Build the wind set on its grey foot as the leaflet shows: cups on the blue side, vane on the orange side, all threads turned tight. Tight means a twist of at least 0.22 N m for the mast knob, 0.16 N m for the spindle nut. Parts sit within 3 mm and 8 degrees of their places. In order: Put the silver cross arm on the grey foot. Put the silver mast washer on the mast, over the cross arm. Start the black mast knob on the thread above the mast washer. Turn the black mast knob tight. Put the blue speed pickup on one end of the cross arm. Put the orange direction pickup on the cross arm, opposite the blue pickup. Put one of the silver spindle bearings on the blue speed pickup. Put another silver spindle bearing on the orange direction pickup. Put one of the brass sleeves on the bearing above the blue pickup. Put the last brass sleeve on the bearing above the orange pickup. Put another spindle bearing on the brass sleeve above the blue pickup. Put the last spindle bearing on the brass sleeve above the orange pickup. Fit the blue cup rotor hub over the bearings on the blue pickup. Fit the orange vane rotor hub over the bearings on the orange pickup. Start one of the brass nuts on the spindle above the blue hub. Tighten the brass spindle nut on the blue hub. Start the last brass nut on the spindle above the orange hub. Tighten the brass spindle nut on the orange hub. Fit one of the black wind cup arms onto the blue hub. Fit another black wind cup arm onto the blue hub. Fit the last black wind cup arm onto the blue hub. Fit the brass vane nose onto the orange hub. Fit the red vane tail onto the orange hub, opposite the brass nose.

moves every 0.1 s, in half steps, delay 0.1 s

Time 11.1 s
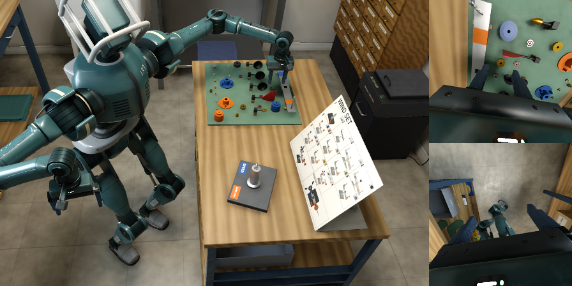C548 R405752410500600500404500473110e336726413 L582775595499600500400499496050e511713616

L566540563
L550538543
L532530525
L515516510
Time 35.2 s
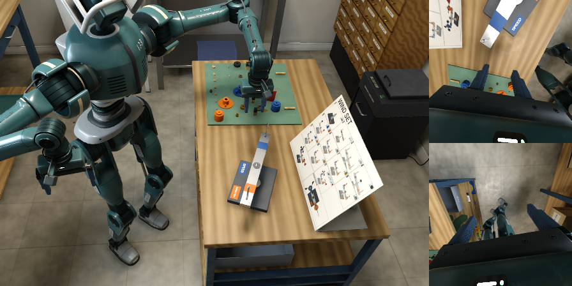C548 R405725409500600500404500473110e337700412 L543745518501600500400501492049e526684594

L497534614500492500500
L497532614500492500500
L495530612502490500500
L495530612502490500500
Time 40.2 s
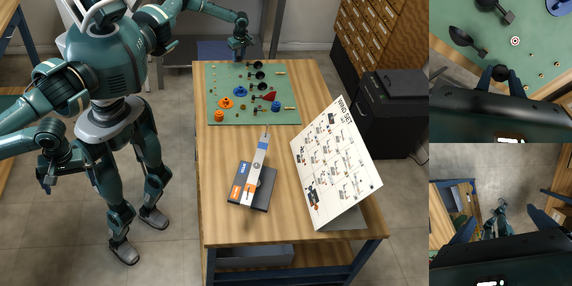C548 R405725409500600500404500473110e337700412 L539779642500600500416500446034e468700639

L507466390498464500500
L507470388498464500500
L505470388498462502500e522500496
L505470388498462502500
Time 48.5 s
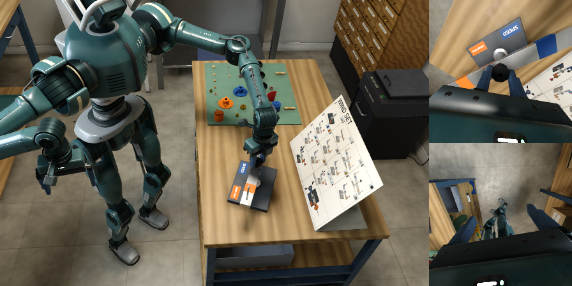C548 R405725410500600500404500473110e336699413 L545763465499600501584500554034e527693536

hold
hold
hold
L500498500500492500500
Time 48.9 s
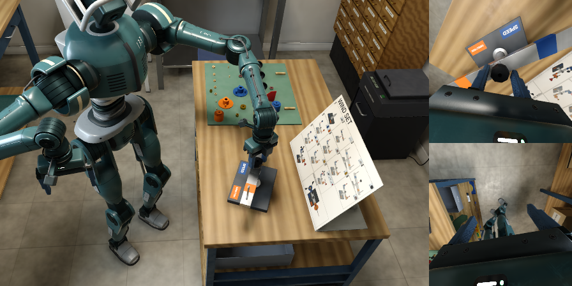C548 R405725410500600500404500473110e336699413 L545763465500600500584500554046e527694536

L500498500500456500500
L500500500498416502500
L500502500498396502500e502500500
Re502502498 L500500500500392502500
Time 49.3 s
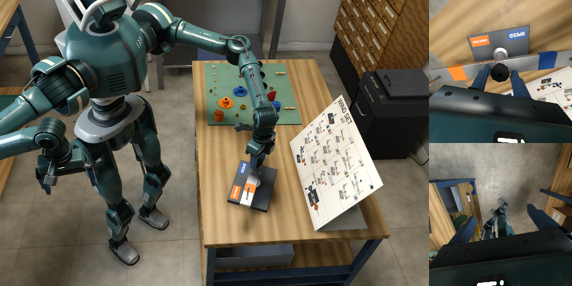C548 R405725410500600500404500473110e336699413 L545763465500600500548500588046e527694537

L500498498500392502500
L500498500500392500500
L500504502500390500500
L500500500500390502500e500498500
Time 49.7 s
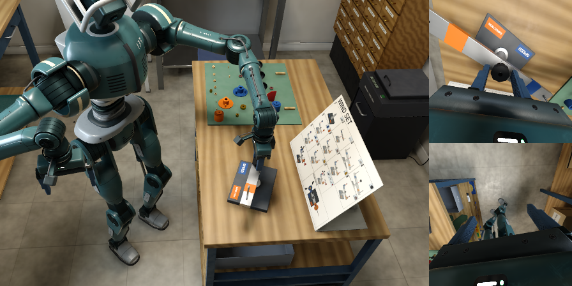C548 R405725410500600500404500473110e336699413 L545763465501600500472500596046e527693536

L500500500500392502500
L500500500500392502500
L500498500498392500500e500490500
L500500500498390500500
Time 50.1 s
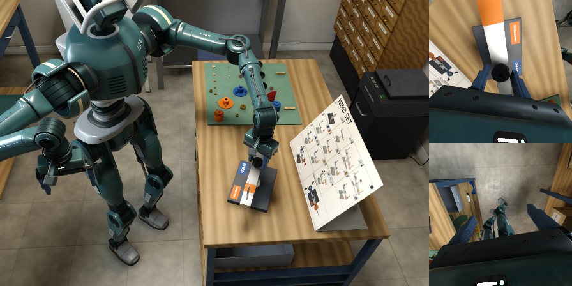C548 R405725409500600500404500473110e337699412 L545763465500600500412500548046e527693536

L500500500498390502500
L500504500500392502500
L502500500500392502500e500494498
L498500500500392502500
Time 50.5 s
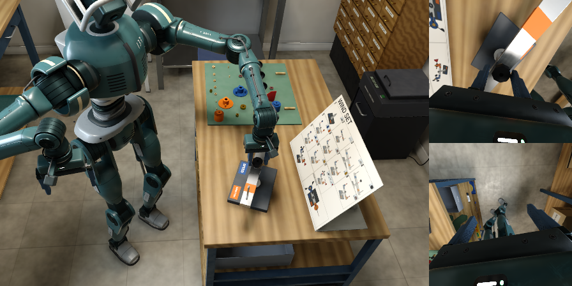C548 R405725410500600500404500473110e336699413 L546763465500600500404500472046e527692536

L500498500500392502500
L500498500498392502500
L500502500498390500500e500492500
L500500500500390502500
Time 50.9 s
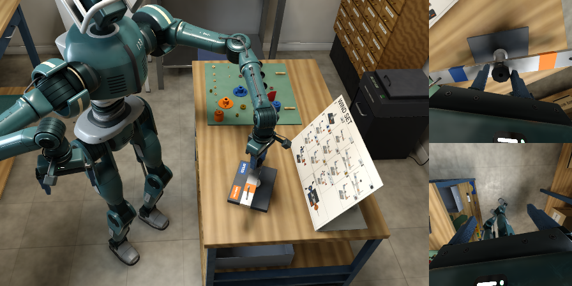C548 R405725410500600500404500473110e336699412 L545763465500600500452500412046e527691536

L500498500500392502500
L500502500500392502500e500498500
L500500500498392500500
L500500500498392500500
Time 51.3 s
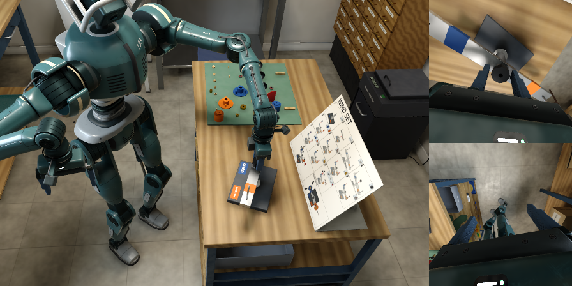C548 R405725410500600500404500473110e336699413 L545763465500600500528500404046e527690535

L500500500500390502500e500494498
L500500500500390502500
L500498498498392502500
Re500500500 L498500500498400500500e500494500
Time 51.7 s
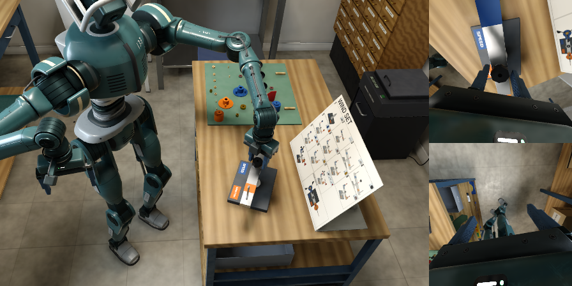C548 R405725409500600500404500473110e336699413 L545763465500600500588500452046e527690535

L500500500500434500500
hold
hold
hold
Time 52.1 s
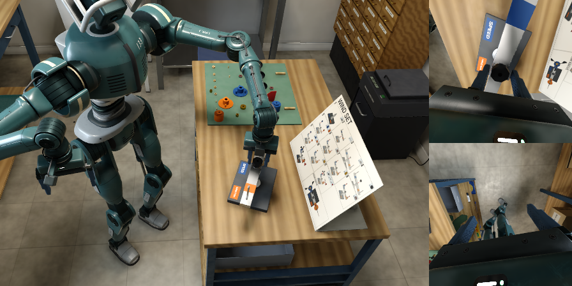C548 R405725410500600500404500473110e336699413 L545763465500600500598500479046e527689535

L500500500500500500460
L500500500500500500460
L500500500500500500460
hold
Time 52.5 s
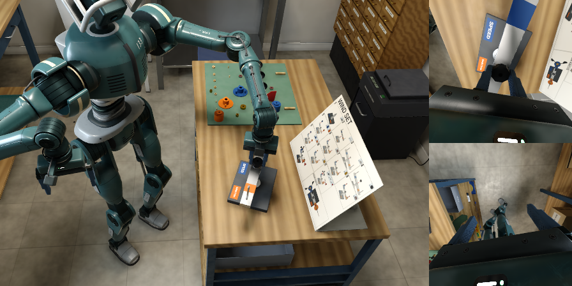C548 R405725410500600500404500473110e336699413 L545763465500600500598500479035e527689535

hold
hold
L502500500500524500500
L502500500500566500500
L502500500500596498500e500502502
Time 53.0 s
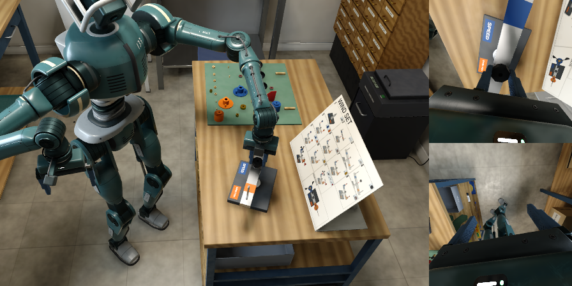C548 R405725410500600500404500473110e336699413 L545763465500600500591500460034e527690535

L502500500500606498500
L502500500500608498500
L502500500500610498500e502502500
L502500500500610496500
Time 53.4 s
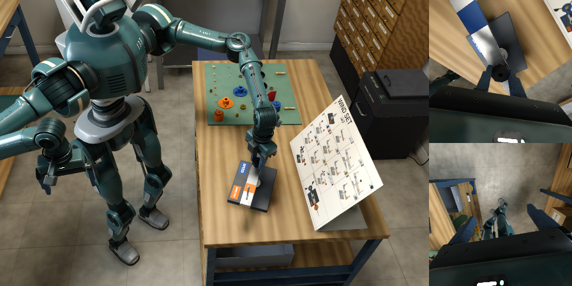C548 R405725409500600500404500473110e336699413 L545763465499600500537500407034e527691535

L502500500500608496500
L502500500500608496500e502498502
L502500500500610496500
L502500500500610496500
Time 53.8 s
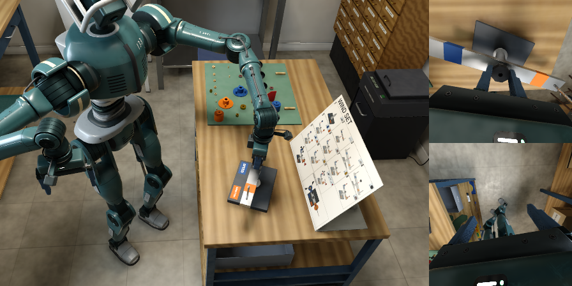C548 R405725409500600500404500473110e336699413 L545763465499600501461500408034e527691535

L502500500498610496500
L502500500498608496500e502498504
Re502498500 L502500500500608496500
L502500500500608498500
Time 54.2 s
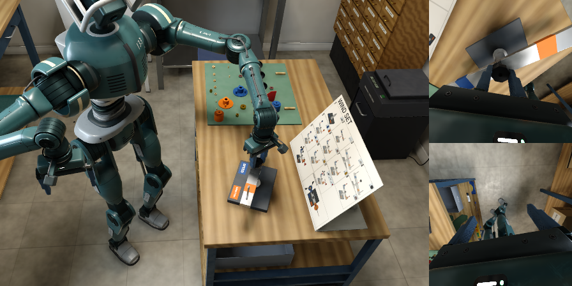C548 R405725409500600500404500473110e336698413 L545763465499600500407499463034e527692535

L502500500500610496500
L502500502500610496500e502500504
L502500502500608496500
L502500500500608496500e500498502
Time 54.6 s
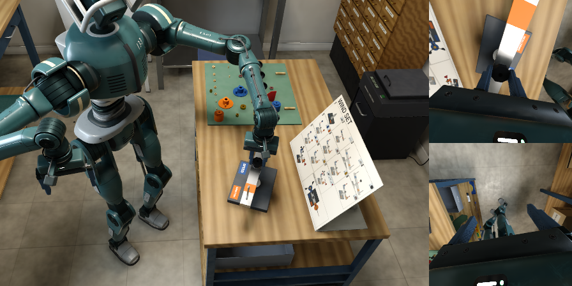C548 R405725409500600500404500473110e336699413 L545763465499600500408499539034e527693536

L502500500498610496500
L502500500498610496500
L502500500498608496500e502496504
L502500500498608496500
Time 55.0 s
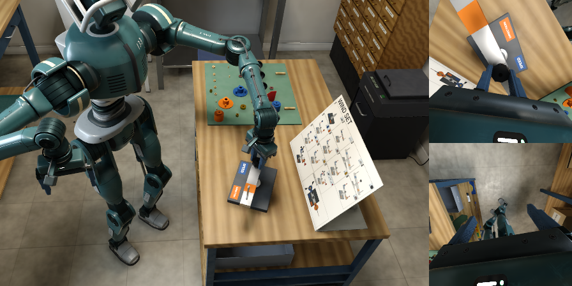C548 R405725409500600500404500473110e336699413 L545763465499600501463499593034e527693535

L502500500498610496500
L502500500498610496500
L502500500498608496500e501494506
L502498500498608498500
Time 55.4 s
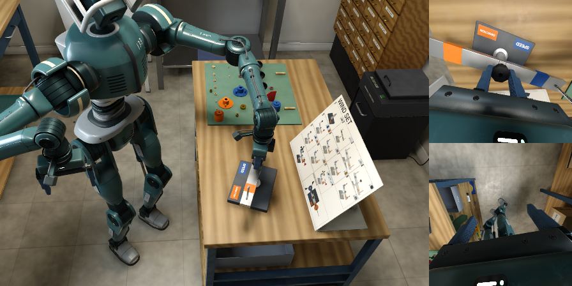C548 R405725409500600500404500473110e336699413 L545763465500600501539499592034e527694536

L502498500498610498500
L502498500498586498500
L502498500498544498500
hold
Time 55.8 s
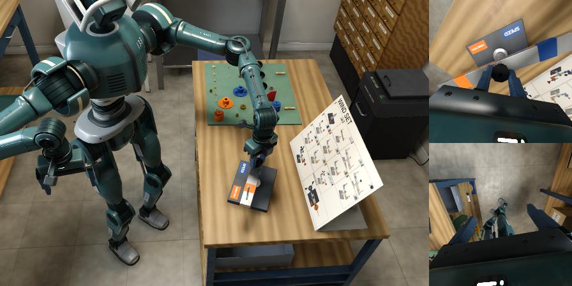C548 R405725409500600500404500473110e336699413 L545763465500600501584500555034e527694536

hold
hold
L502498500498500498512
hold
hold
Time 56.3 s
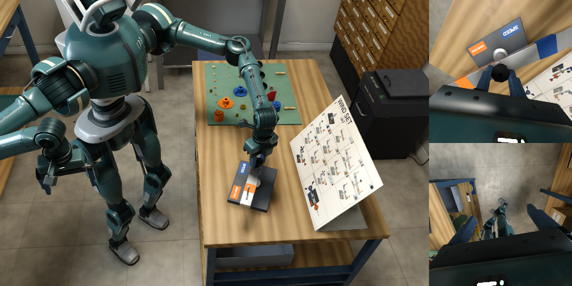C548 R405725409500600500404500473110e336699413 L546763465500600501584499554042e527694536

L500502500498498500500
L500500500498492500500
L500500500500456502500
L498500500500416502500e500496496
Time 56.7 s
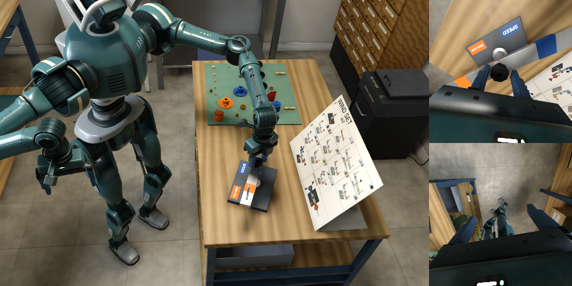C548 R405725410500600500404500473110e336699413 L546763465500600500581500559046e527694537

L498502500500396502500
L500500498500392500500
L500498500500390500500e498490498
L500500500498390502500
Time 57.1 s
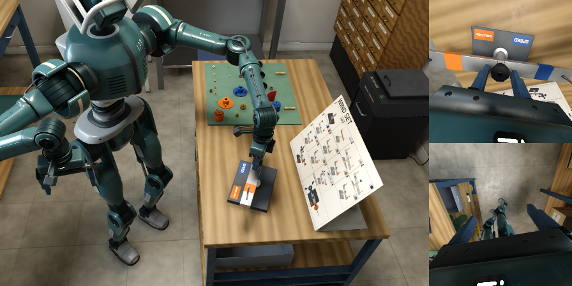C548 R405725409500600500404500473110e336699412 L545763465500600500520500598046e527693536

L500500500498392502500
L500504502500392502500
L500500500500392500500e500494498
L500498500500392500500
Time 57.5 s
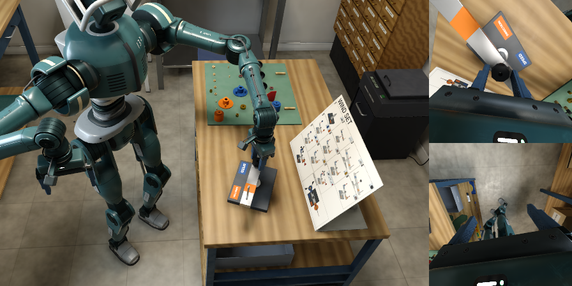C548 R405725410500600500404500473110e336699413 L545763465500600500445500584046e527693536

L500498498500392502500
L500498500498390502500e500494498
Re500500500 L500502500498390502500
L500500500498392502500
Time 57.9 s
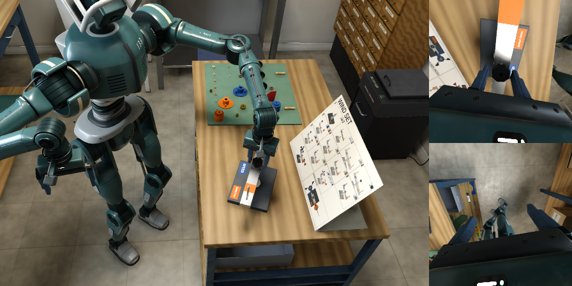C548 R405725409500600500404500473110e336698413 L545763465500600500402500520046e527692536

L500502500500392502500e500496498
L502496500500392502500
L500500500500390502500
L500500500500390502500
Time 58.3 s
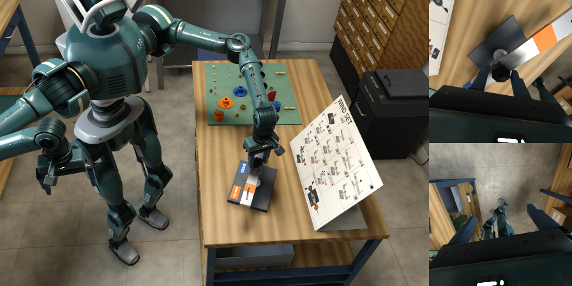C548 R405725409500600500404500473110e337700412 L546763465500600500416500445046e527692536

L500502500500392502500e500492498
L500500500500392500500
L500498500500392500500
L498500500498392502500
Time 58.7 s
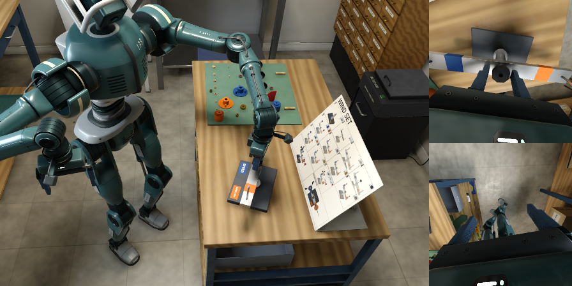C548 R405725409500600500404500473110e337700412 L546763465500600500480501402046e527691535

L500500500498390502500e502496502
L500500500500390502500
L500500500500392500500
L498502500500392500500e500496500
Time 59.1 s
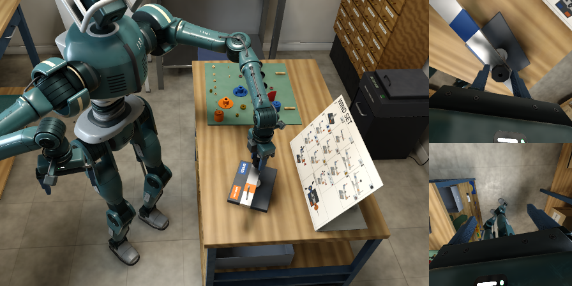C548 R405725410500600500404500473110e336699413 L546763465500600500555500417046e527690535

L500500500498392502500
Re500500500 L500498500498398502500e500490498
L500500500500434500500
hold
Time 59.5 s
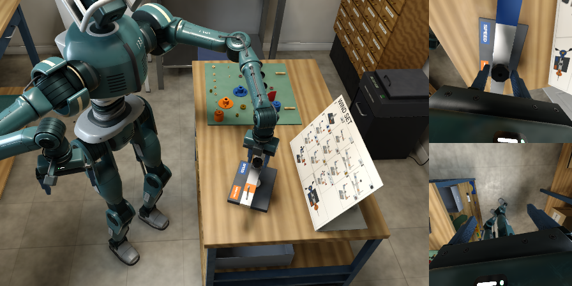C548 R405725410500600500404500473110e336699413 L545763465500600500597500475046e527689535

L500500500500496500500
hold
L500502500500500500460
L500502500500502500460
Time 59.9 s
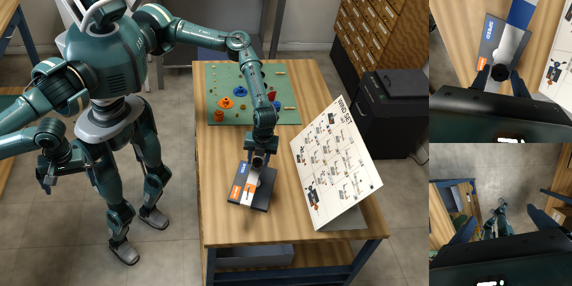C548 R405725410500600500404500473110e336699413 L545763465500600500598500480046e527689535

L500500500500500500460
L500500500500500500464
hold
hold
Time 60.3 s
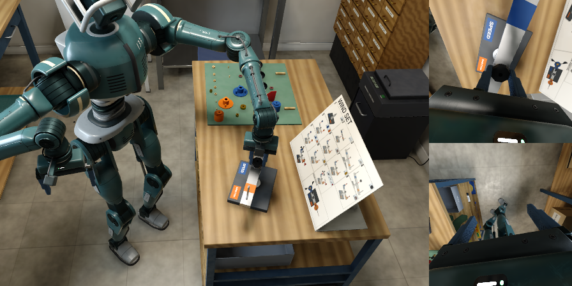C548 R405725410500600500404500473110e336699413 L545763465500600500598500480034e527689535

L502500500500524500500
L502500500500566498500
L502500500500596498500
L502500500500606498500e502502502
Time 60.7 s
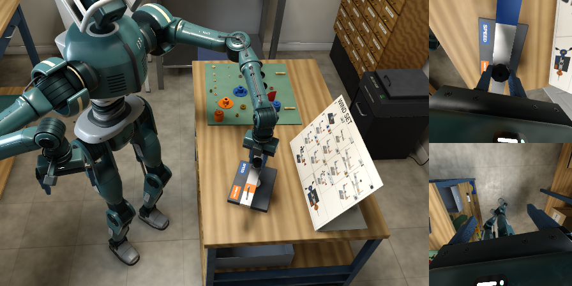C548 R405725409500600500404500473110e336699413 L545763465500600500582500443034e527690535

L502498500500608498500
L502498500500610498500
L502498500500610496500e502498502
L502498500500610496500
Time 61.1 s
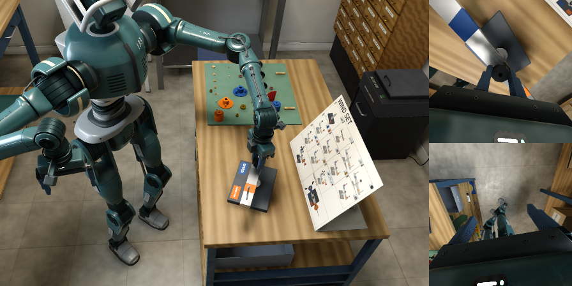C548 R405725410500600500404500473110e336699413 L545763465499600500518500402034e527691535

L502498500500608496500
L502498500500608496500
L502498500498610496500e502496502
L502498500498610496500
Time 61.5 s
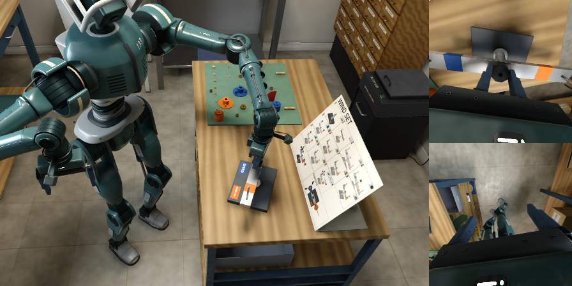C548 R405725409500600500404500473110e336699413 L545763465499600500443500418034e527692535

L502498500500608496500
L502498500500608496500
L502498500500610496500e502496504
Re498502500 L502498500500610496500
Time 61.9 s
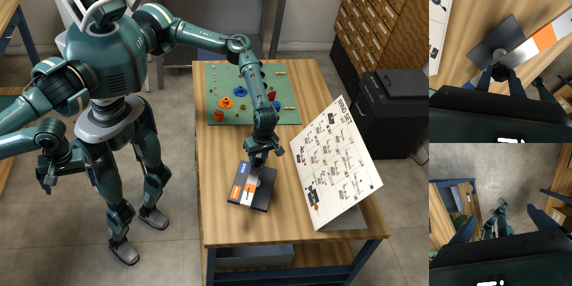C548 R405725410500600500404500473110e336699413 L545763465499600500402499482034e527692536

L502498500500608496500
L502498500498608496500
L502498500498610496500
L502498500498610496500
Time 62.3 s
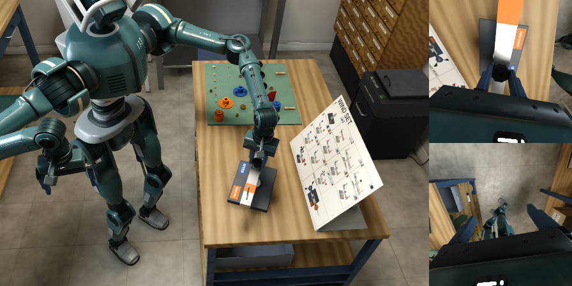C548 R405725409500600500404500473110e336699413 L545763465499600501418499557034e527693536

L502498500498610496500
L502498500498608496500e502498504
L502498500498608496500
L502498500498610496500
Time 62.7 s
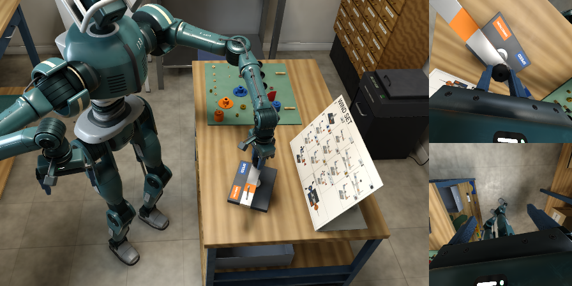C548 R405725409500600500404500473110e336699413 L545763465499600501482499598034e527694535

L502498500498610496500e501498506
L502498500498608496500
L502498500498608498500e501496506
L502498500498610498500
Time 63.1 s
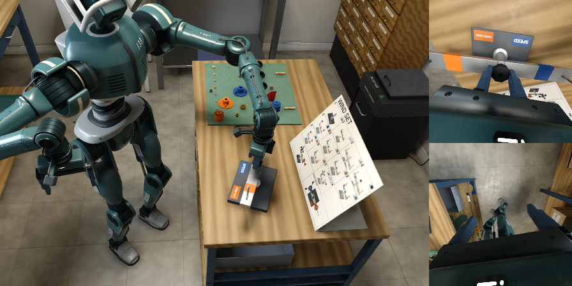C548 R405725409500600500404500473110e336699413 L545764465499600501557499582034e527694535

L502498500498586498500
L502498500498544498500
hold
hold
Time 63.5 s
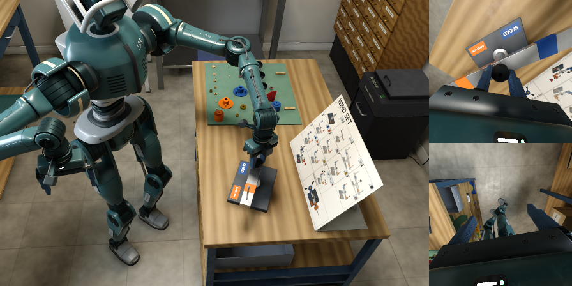C548 R405725409500600500404500473110e336699412 L545764465499600501584500554034e527695536

hold
L502498500498500498512
hold
hold
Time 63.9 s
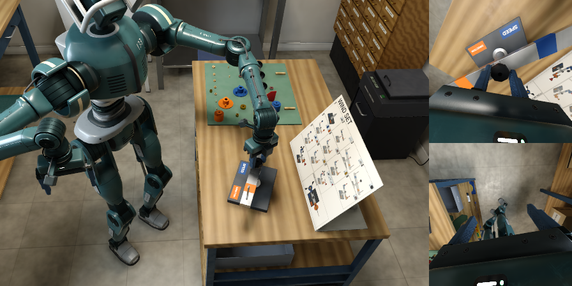C548 R405725410500600500404500473110e336699412 L546763465500600501584499554046e527694536

L500500500498498500500
L500500500498492500500
L500500500498456500500e502496500
Re502500500 L498500500500416502500
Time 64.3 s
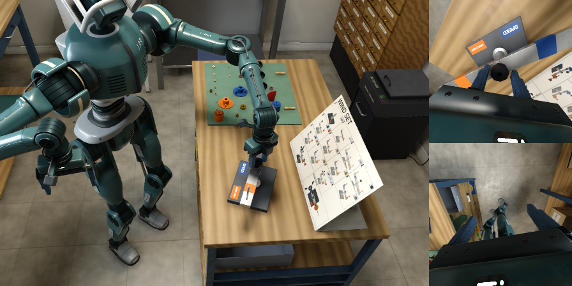C548 R405725410500600500404500473110e337700412 L546763465501600500577500564046e527694537

L498500500500396502500
L500500500500392502500
L500504502500392502500
L500500500500390502500
